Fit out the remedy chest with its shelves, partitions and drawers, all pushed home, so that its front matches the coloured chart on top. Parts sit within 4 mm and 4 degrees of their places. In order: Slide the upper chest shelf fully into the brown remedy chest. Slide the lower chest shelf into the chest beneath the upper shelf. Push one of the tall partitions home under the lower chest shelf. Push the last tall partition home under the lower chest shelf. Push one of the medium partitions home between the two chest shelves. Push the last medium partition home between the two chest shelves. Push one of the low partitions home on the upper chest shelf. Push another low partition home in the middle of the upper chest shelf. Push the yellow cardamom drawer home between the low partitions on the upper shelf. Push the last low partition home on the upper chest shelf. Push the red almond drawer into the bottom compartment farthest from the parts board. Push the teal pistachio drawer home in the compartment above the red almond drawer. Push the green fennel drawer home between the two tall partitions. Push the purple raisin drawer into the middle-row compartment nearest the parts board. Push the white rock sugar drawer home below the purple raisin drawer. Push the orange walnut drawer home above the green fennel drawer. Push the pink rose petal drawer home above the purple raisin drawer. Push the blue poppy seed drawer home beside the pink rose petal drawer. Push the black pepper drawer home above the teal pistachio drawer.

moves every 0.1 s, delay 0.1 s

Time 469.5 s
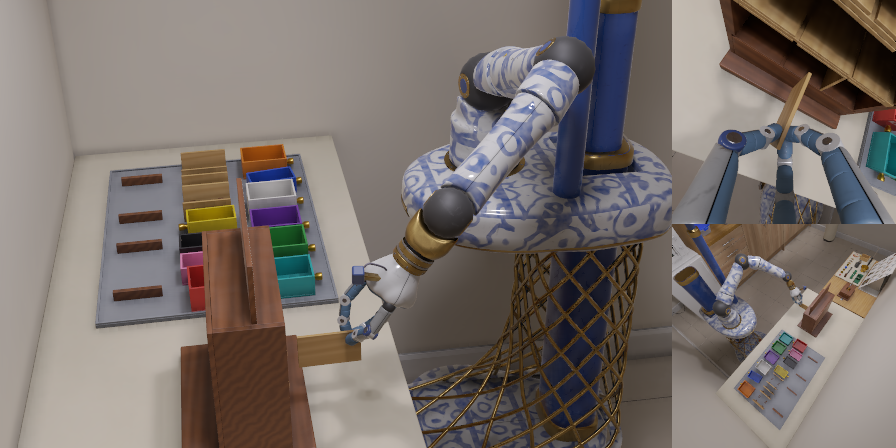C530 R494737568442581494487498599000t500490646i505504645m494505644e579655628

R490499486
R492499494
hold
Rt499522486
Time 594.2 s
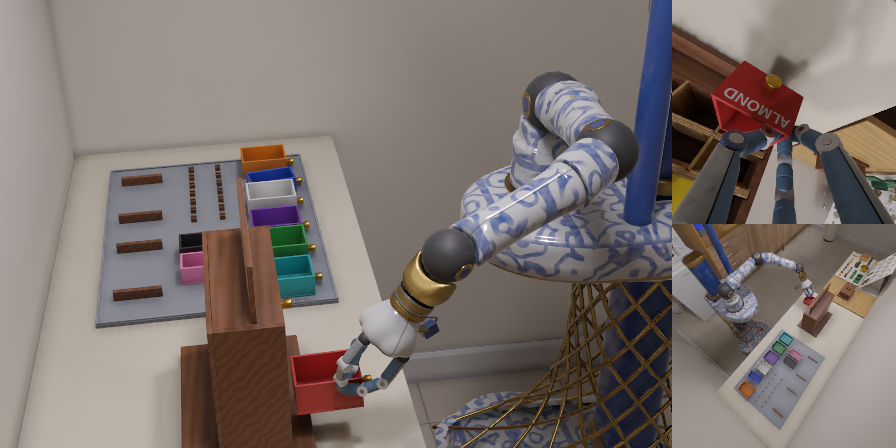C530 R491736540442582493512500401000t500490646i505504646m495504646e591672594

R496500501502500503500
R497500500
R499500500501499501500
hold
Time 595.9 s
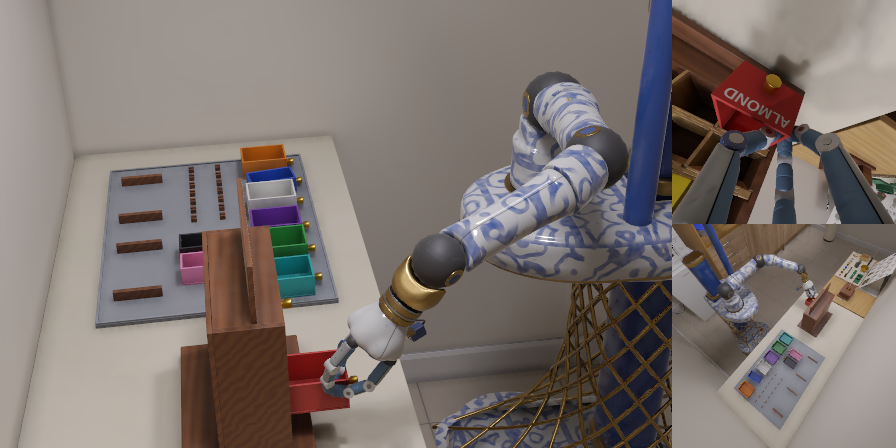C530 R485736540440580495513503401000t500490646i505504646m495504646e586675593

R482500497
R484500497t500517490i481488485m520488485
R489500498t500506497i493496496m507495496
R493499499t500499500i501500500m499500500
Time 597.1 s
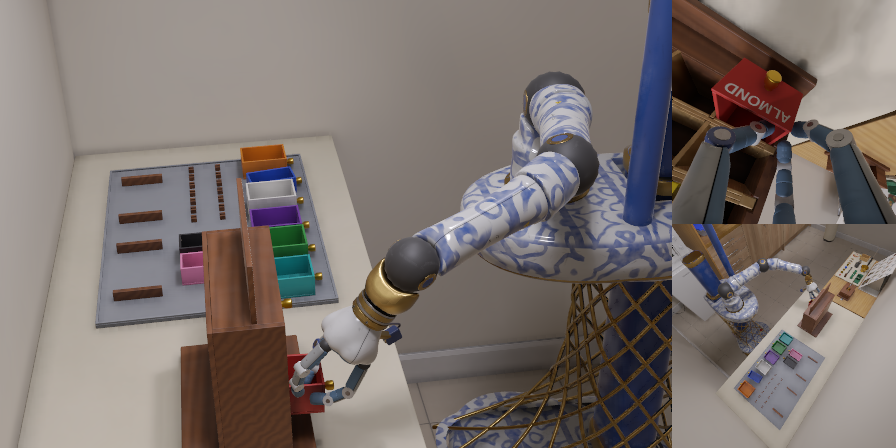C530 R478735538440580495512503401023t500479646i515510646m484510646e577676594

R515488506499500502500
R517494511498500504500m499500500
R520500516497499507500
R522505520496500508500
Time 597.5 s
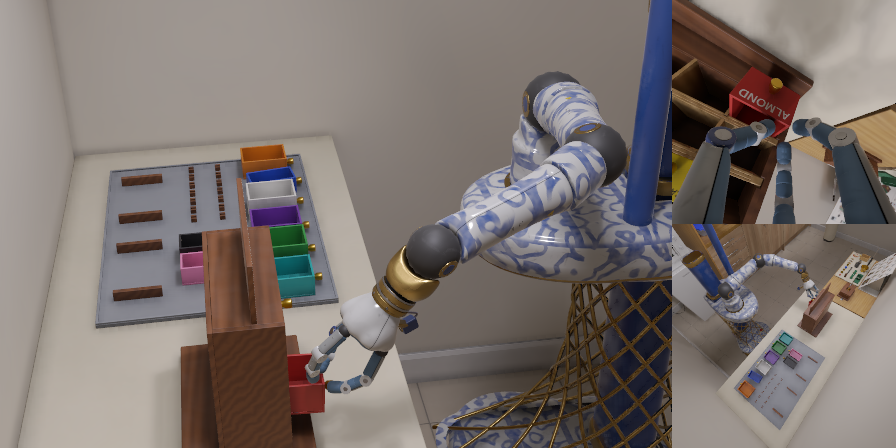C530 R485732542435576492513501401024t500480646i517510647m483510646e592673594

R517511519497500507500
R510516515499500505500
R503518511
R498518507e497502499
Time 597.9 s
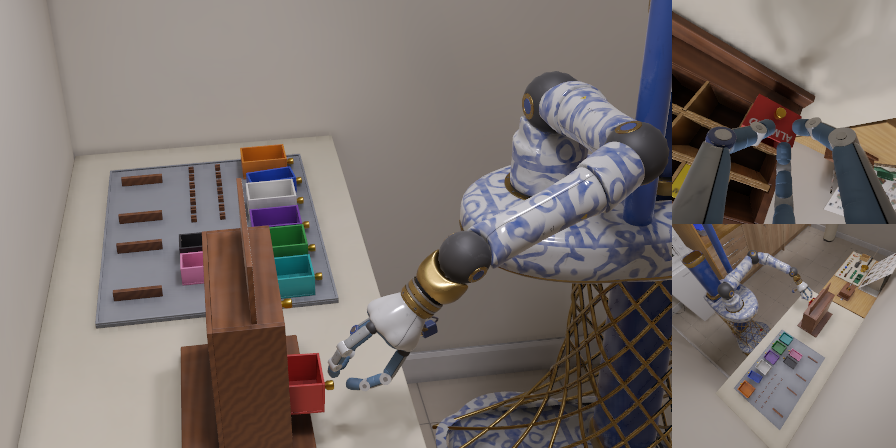C530 R491738549430570490513499401024t500480646i517510647m483510646e603674595

R490512503e488502497
R483505499
R478501497
R476499496499500500500
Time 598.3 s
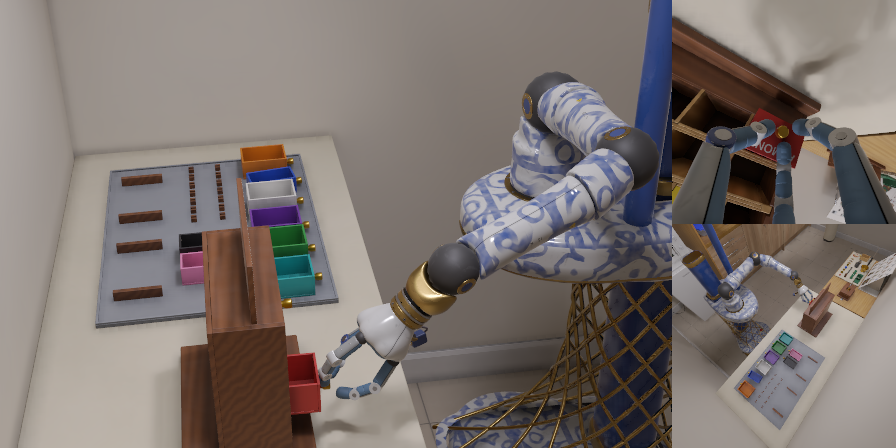C530 R485742549430570490513499401024t500480646i517510647m483510646e599675594

R477499496
R480500497
R486500498
R491499499
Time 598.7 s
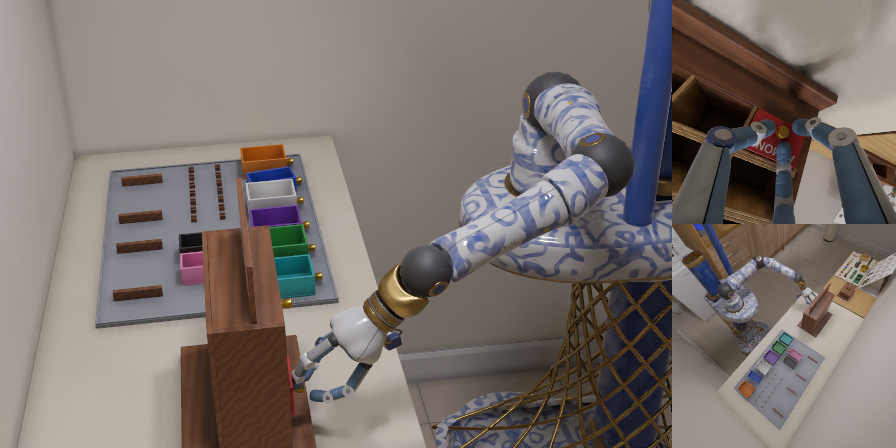C530 R476742548430570490513499401024t500480646i517510647m483510646e589677593

R496499499
hold
hold
R509500504m497501501
R517501508500500499500
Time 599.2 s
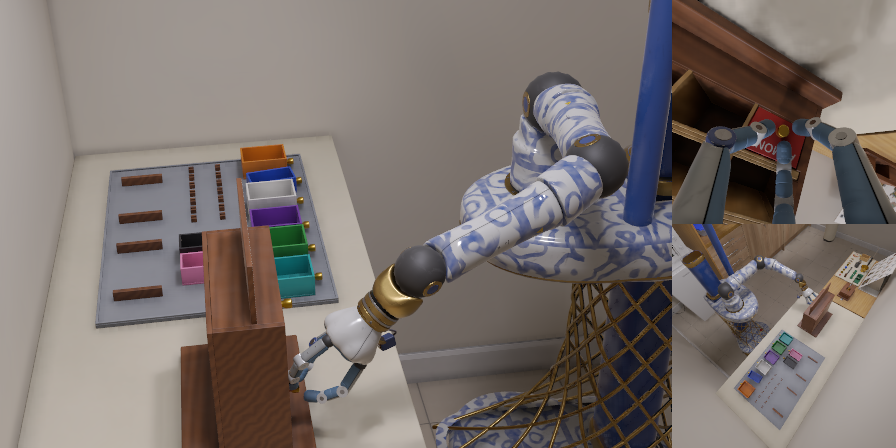C530 R475742548429570490513499401023t500480646i517510647m484509646e589677593

R520502516501500497500
R518505527501500495500
R511507536501500493500m501500500
R505508543502500492500e488460510
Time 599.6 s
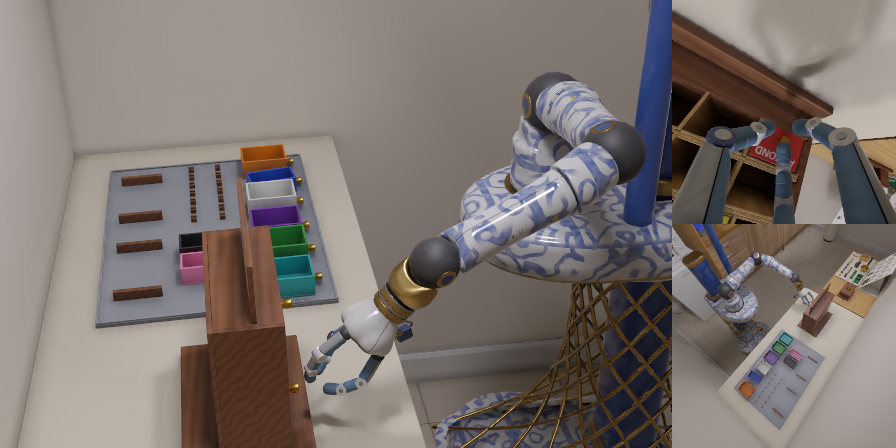C530 R483744557433574490513498401024t500480646i517510647m482510646e594667595

R500509550502500491500e477453514
R499509556502500490500
R497507558502500491500
R495506558501500492500
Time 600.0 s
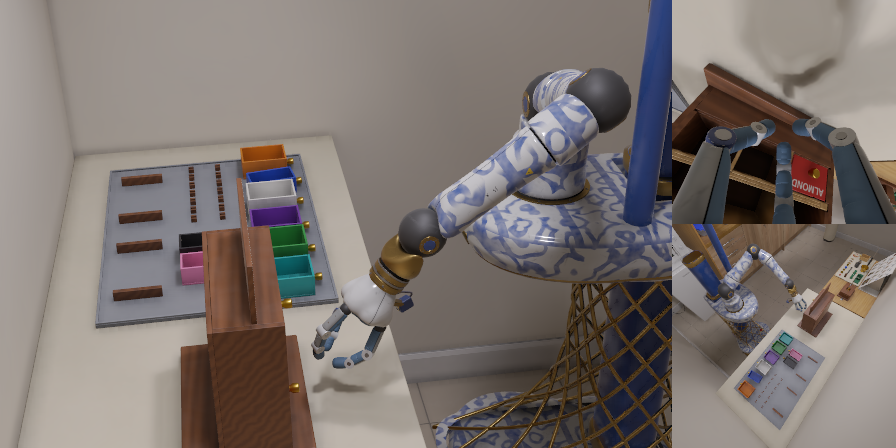C530 R484748580443582491513499401024t500480646i517510647m483510646e580646604

R493505559501500494500
R491503560501500496500m499500500
R488500559e437466563
R486497558e447476564
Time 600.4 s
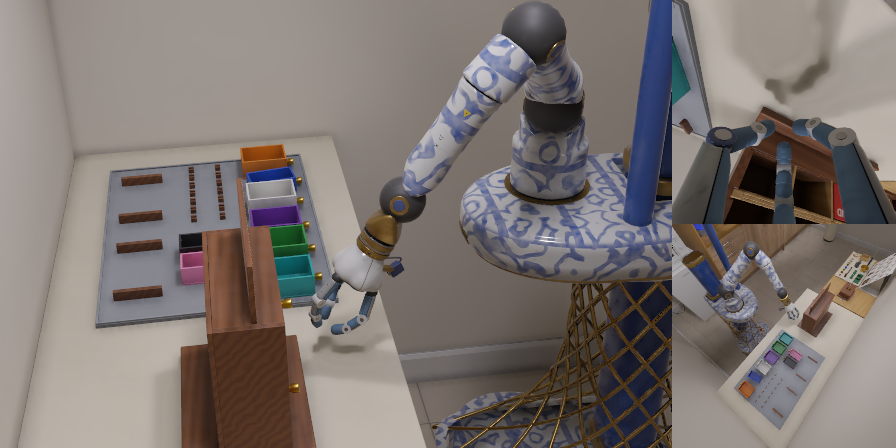C530 R481749606449586493513499401024t500480646i517510647m483510646e554627628

R484495555500500502500e458483561
R481493553500500504500e469489555
R483493544499500504500e480493544
R487495534499500503500
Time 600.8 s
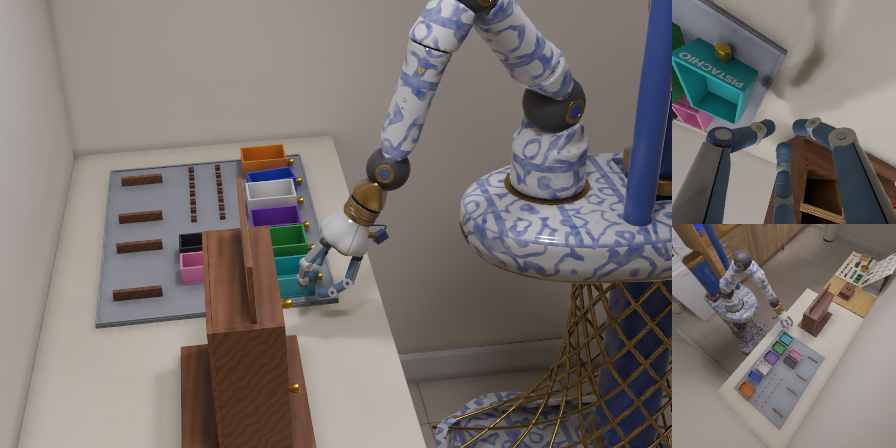C530 R475747630445583492513500401024t500480646i517510647m482510646e541622653

R491500522500500503500
R495505513
R498504505
R499501502
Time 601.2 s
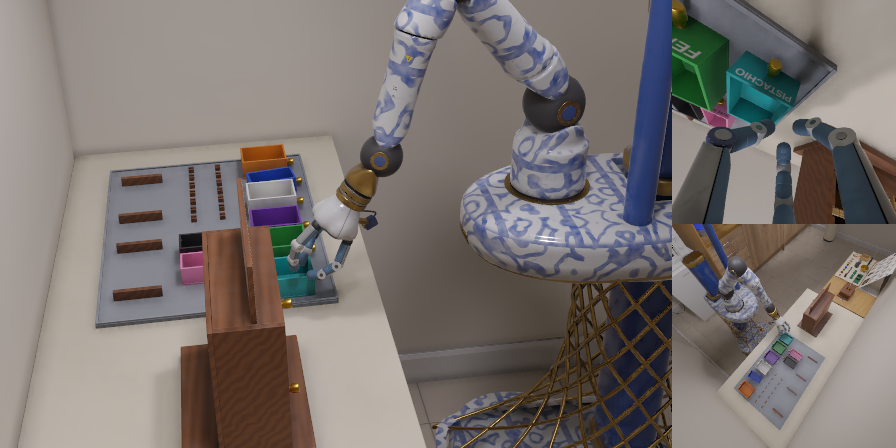C530 R472747638443581492514500401024t500480646i517510647m482510646e538622658

hold
hold
R500506500
R500511500
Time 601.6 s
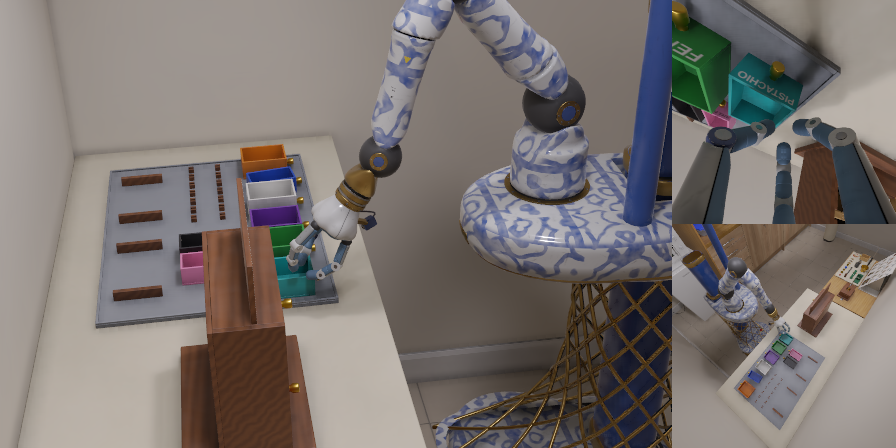C530 R471748639443581492514500401024t500480646i517510647m482510646e536623659

R499513500
R499512501t500502500i498499500m502499500e487509505
R499510501t500504500i496498500m504498500e489508506
R500508500
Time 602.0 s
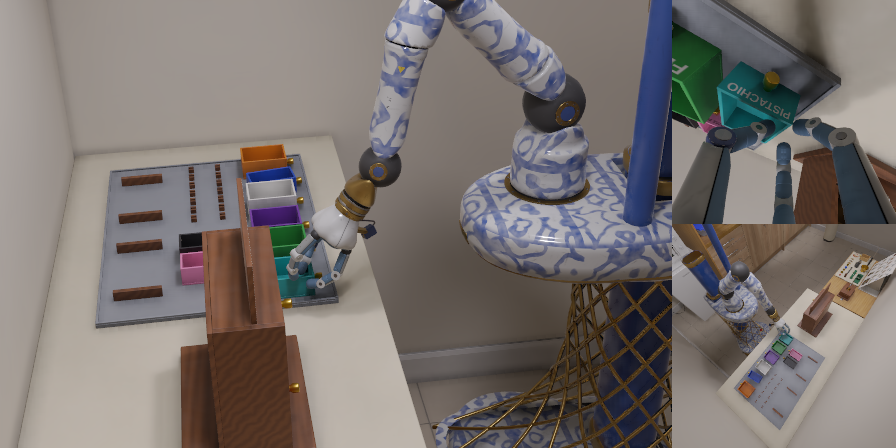C530 R471753639443582492513500401024t500480646i517510647m483510646e532626660

R501505499t500504500i496498500m504498500
R501503500t500504500i496497500m504498500
Rt500504500i496497500m504498500
Rt500504500i495497500m504498500
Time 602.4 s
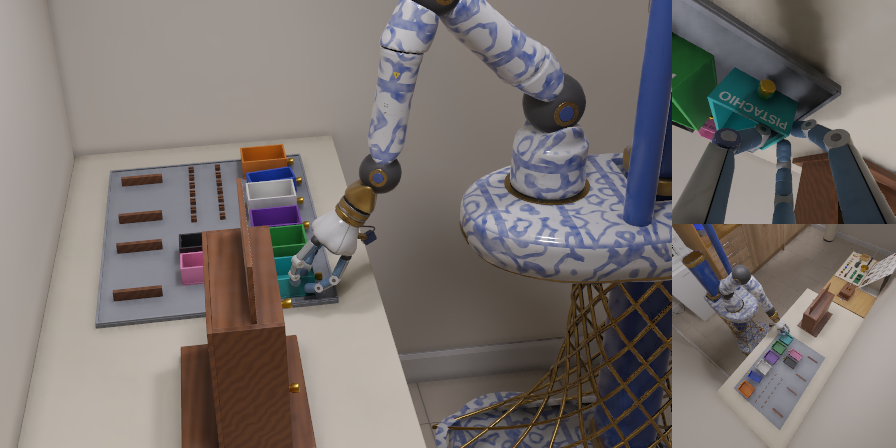C530 R471755639443582492514500401012t500486646i512507647m488507647e530628660

Rt500504500i495498500m504498500
Rt500499500i497499500m504497500
Rt500499500i500500499m505497500
Rm505497499
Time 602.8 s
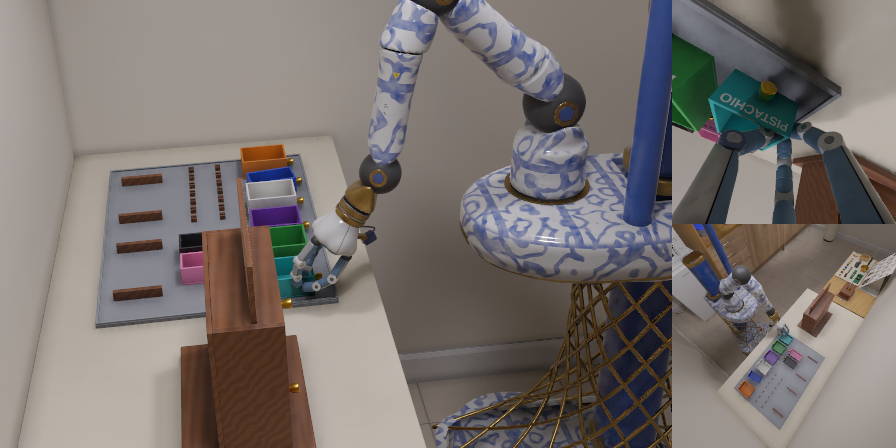C530 R471755639443582492514500401006t500487647i508506647m491505647e530628660

Rt500505498i494496497m505496497
Rt500514493i483490490m515491489
Rt500521488i475485481m523486480
Rt500522487i474485479m525485478
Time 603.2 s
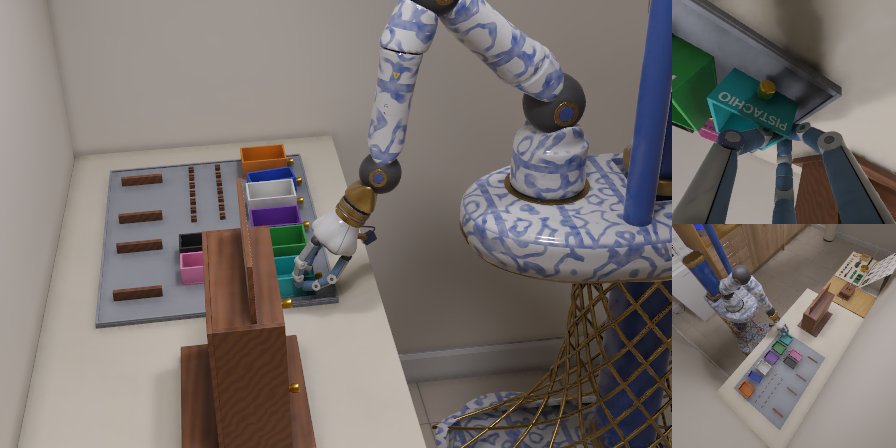C530 R471755639443582492514500401001t500488646i506504646m494504646e530628660

hold
hold
R501489498
R502479494
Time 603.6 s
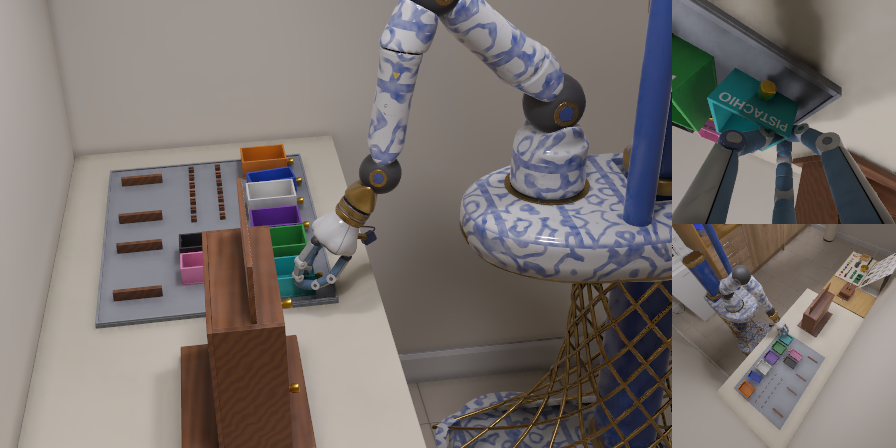C530 R471754639443582492514500401000t500489646i505504645m495503646e532627660

R507477484
R512480474
R517483462
R521485452
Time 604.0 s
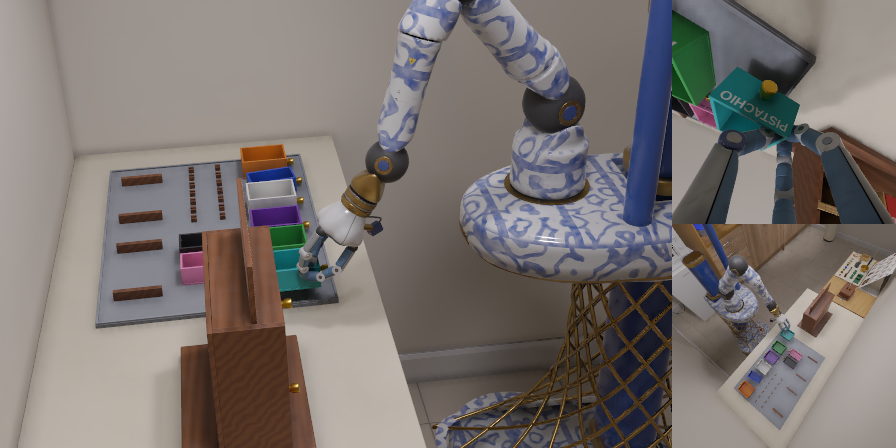C530 R476745627443582492514500401000t500489646i505504645m495503646e542621652

R524486445e536497460
R526485443
R526484442500500501500
R525484442
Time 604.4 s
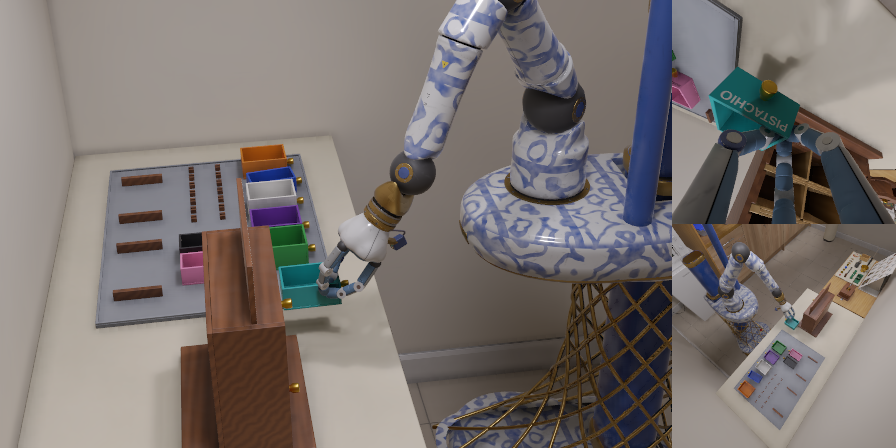C530 R486738602442581492514500401000t500489646i505504645m495503646e557620637

R526485442
R527485442
R527485443500499500500
R526485443
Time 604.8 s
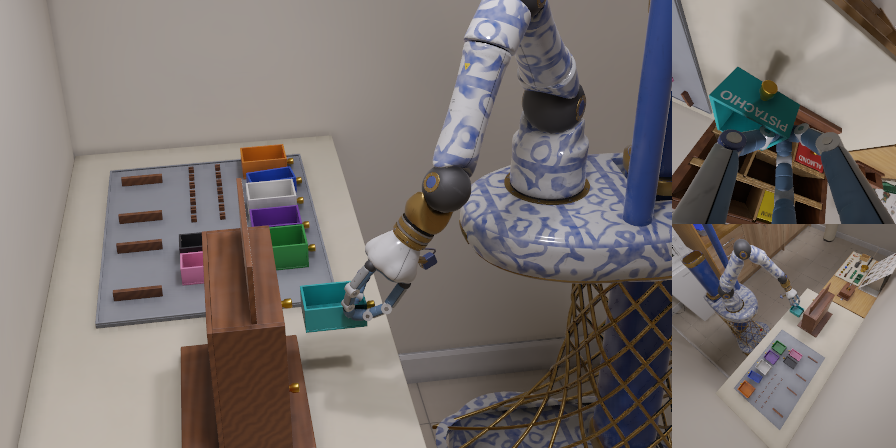C530 R497731576442581492514501401000t500489646i505504645m495503646e560622631

R524486445
R520487447
R510487451
R498488456499499500500
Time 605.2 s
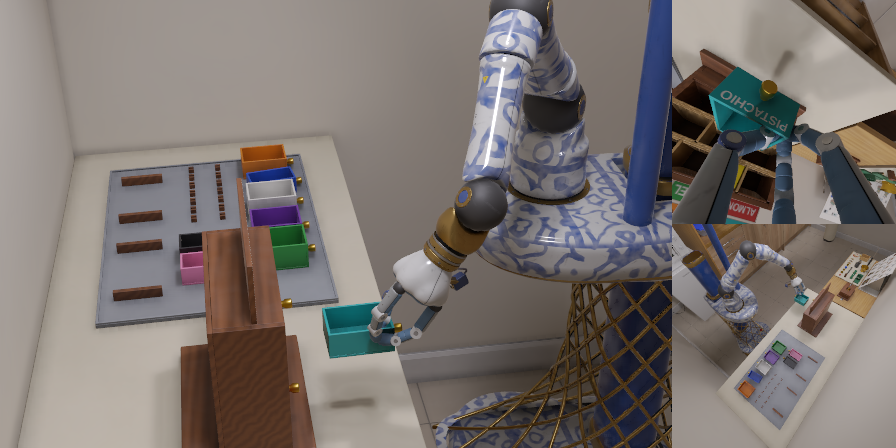C530 R505725553443582493514501401000t500489646i505504645m495503646e560629622

R484492466
R474495477
R472497487
R477499493
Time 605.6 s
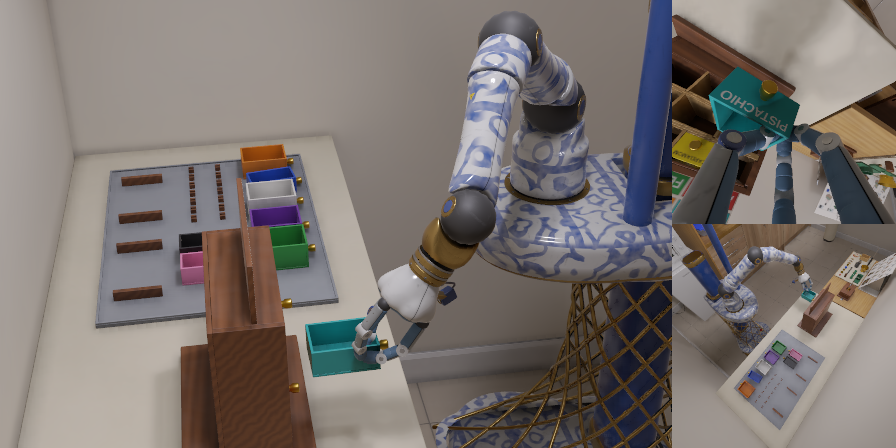C530 R495723542443582492514500401000t500489646i505504645m495503646e555638617

R487499498
R495499500
hold
hold
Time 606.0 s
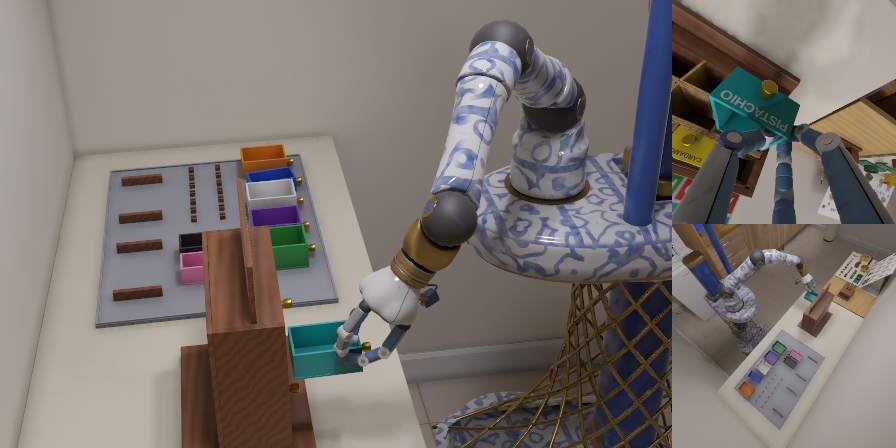C530 R492723541443582492515500401000t500489646i505504645m495503646e553640616

R498501501502500502500
R496502502504500503500
R497501501503500502500
hold
